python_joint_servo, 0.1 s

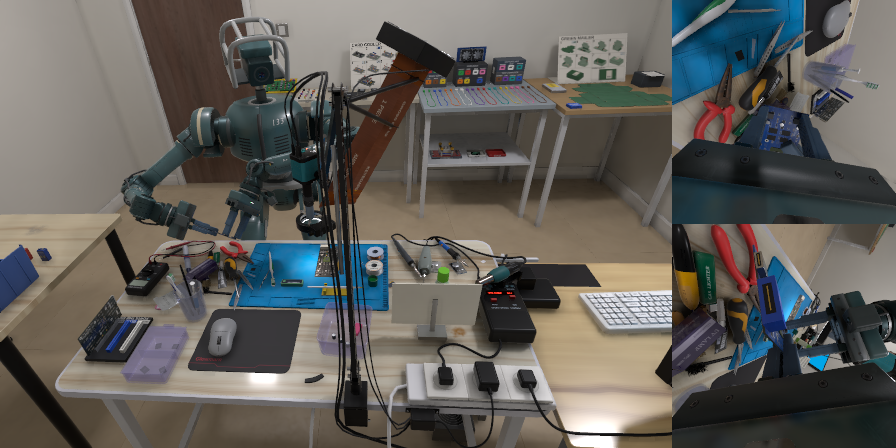R joints 46 50 -42 98 116 -72 -6, 459 -131 131, -4 87 -50, -59 38 71, 2. L joints 99 18 -104 114 48 -59 -11, 466 -72 127, 58 -41 -71, 59 -38 71, 43. Torso joints 266. Base. Camera 1446 264 771, -84 -2 -54, 2 100 -6
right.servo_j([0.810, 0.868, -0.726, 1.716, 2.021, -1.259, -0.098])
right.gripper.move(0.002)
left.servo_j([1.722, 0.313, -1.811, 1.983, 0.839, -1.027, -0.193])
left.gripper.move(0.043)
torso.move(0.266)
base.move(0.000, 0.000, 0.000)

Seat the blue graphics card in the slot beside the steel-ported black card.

right.servo_j([0.810, 0.869, -0.726, 1.717, 2.019, -1.259, -0.097])
right.gripper.move(0.000)
left.servo_j([1.725, 0.317, -1.809, 1.992, 0.840, -1.031, -0.190])
left.gripper.move(0.058)
